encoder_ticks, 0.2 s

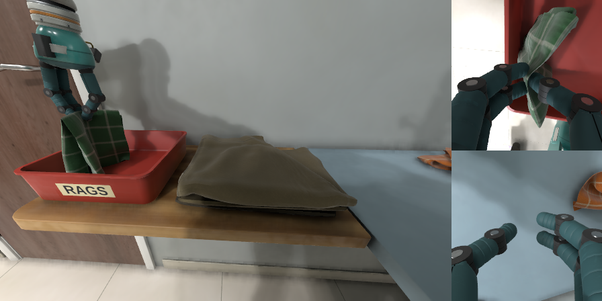R joints 121 81 -95 96 108 -84 38, 517 -315 159, 0 -1 -100, 100 -1 0, 21, tips 0 -19 146, 12 18 146, -12 18 147. L joints 109 122 -97 126 -85 84 -36, 311 484 106, -7 14 -99, 47 -87 -15, 0, tips 0 10 145, 12 -5 146, -12 -5 146. Torso joints 425. Base. Head 30 25. Camera 182 46 171, 78 45 -42, 50 -87 0
3421,2968,964,3136,3273,1088,2481,21,0,-19,146,12,18,146,-12,18,147,3292,3439,947,3479,1080,3000,1634,0,0,10,145,12,-5,146,-12,-5,146,425,0,0,2048,2390,2333

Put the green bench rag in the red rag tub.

3421,2968,965,3136,3273,1088,2482,20,0,-20,146,12,19,147,-12,19,147,3278,3396,947,3489,1052,3014,1689,0,0,-19,128,12,17,134,-12,17,134,425,0,0,2048,2389,2333
